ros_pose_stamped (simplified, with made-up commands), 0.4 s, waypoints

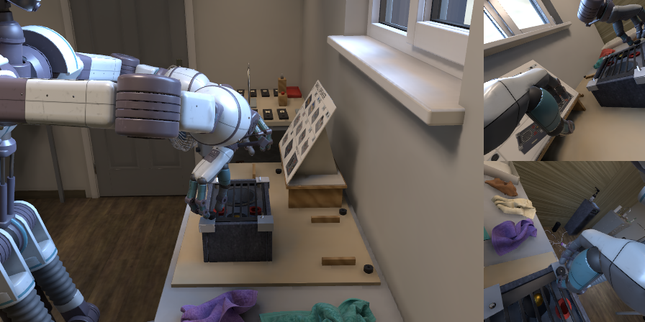R 545 -75 1017, -4 -1 -100, -76 -65 3, 28, tips 22 33 153, 34 82 155, 9 82 154. L 680 356 1033, 32 -35 -88, -58 67 -47, 58, tips 22 -18 153, 34 -97 155, 9 -97 155. Base. Camera 657 -1186 1588, -2 93 -37, 100 1 -3
right_pose: {position: {x: 0.5446, y: -0.0752, z: 1.0175}, orientation: {x: 0.907, y: -0.420, z: -0.015, w: 0.012}}
right_gripper: {position: 0.0284}
right_thumb: {thumb_x: 0.0218, thumb_y: 0.0333, thumb_z: 0.1531}
right_index: {index_x: 0.0335, index_y: 0.0820, index_z: 0.1548}
right_middle: {middle_x: 0.0090, middle_y: 0.0821, middle_z: 0.1543}
left_pose: {position: {x: 0.6804, y: 0.3562, z: 1.0327}, orientation: {x: -0.341, y: 0.908, z: -0.225, w: 0.090}}
left_gripper: {position: 0.0584}
left_thumb: {thumb_x: 0.0216, thumb_y: -0.0184, thumb_z: 0.1534}
left_index: {index_x: 0.0339, index_y: -0.0972, index_z: 0.1548}
left_middle: {middle_x: 0.0095, middle_y: -0.0973, middle_z: 0.1549}
base: {forward: 0.0000, left: 0.0000, turn_left: 0.000}

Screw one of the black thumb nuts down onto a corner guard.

right_pose: {position: {x: 0.5457, y: -0.0763, z: 1.0051}, orientation: {x: 0.976, y: -0.218, z: -0.003, w: 0.020}}
right_gripper: {position: 0.0286}
right_thumb: {thumb_x: 0.0220, thumb_y: 0.0329, thumb_z: 0.1531}
right_index: {index_x: 0.0335, index_y: 0.0827, index_z: 0.1548}
right_middle: {middle_x: 0.0086, middle_y: 0.0823, middle_z: 0.1547}
left_pose: {position: {x: 0.6803, y: 0.3558, z: 1.0334}, orientation: {x: -0.341, y: 0.908, z: -0.225, w: 0.091}}
left_gripper: {position: 0.0583}
left_thumb: {thumb_x: 0.0213, thumb_y: -0.0180, thumb_z: 0.1534}
left_index: {index_x: 0.0340, index_y: -0.0973, index_z: 0.1548}
base: {forward: -0.0001, left: 0.0000, turn_left: 0.000}
